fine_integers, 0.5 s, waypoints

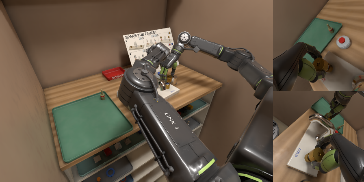R 515 -272 92, -1 0 -100, 15 99 -1, 36, tips 15 22 124, 24 72 125, 6 72 125, -10 43 56, -22 42 51. L 539 -42 96, -1 1 -100, -52 -85 0, 35, tips 15 -21 124, 24 -71 125, 7 -72 125, -10 -43 56, -22 -42 51. Base. Camera 111 354 505, 60 -56 -57, -69 -72 -1
51504,-27234,9165,-2415,-31262,73,3552,1503,2173,12416,2412,7249,12519,648,7202,12455,-1049,4251,5609,-2221,4195,5094,53902,-4188,9614,-30164,8547,134,3530,1504,-2099,12425,2400,-7065,12540,681,-7194,12529,-981,-4261,5594,-2201,-4180,5061,0,0,0

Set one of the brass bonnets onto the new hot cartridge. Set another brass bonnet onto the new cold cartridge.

51408,-27241,7897,-2414,-31268,64,2074,1658,4327,11897,2284,6115,12307,627,6249,12169,-1067,4264,5599,-2182,4207,5094,53897,-4125,8321,-30155,8545,120,2049,1625,-4439,11834,2260,-5911,12232,594,-5907,12131,-989,-4278,5572,-2168,-4182,5057,-3,10,3
